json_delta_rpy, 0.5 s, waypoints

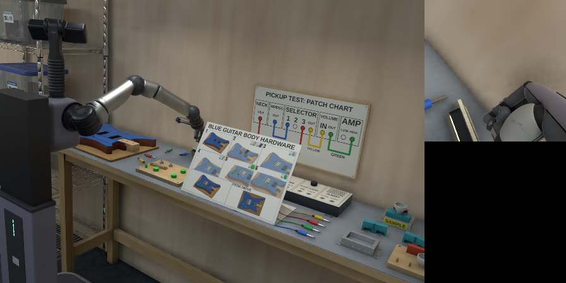R 628 -327 73, 0 0 -100, 100 -1 0, 0, tips 18 37 68, 14 41 105, 5 37 62, -8 34 56. Base. Camera -936 -1417 655, 80 52 -28, 56 -82 8

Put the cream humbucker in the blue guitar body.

{"arm": {"position": {"x": 2.1, "y": -5.3, "z": -23.2}, "rotation": {"roll": -0.2, "pitch": -0.2, "yaw": -1.2}, "thumb": {"thumb_x": -0.1, "thumb_y": -0.1, "thumb_z": 0.0}, "index": {"index_x": 0.0, "index_y": 0.7, "index_z": 0.3}, "middle": {"middle_x": 0.0, "middle_y": 0.0, "middle_z": -0.1}, "ring": {"ring_x": -0.3, "ring_y": -0.3, "ring_z": 0.6}}, "base": {"forward": 0.0, "left": 0.1, "turn_left": 0.0}}
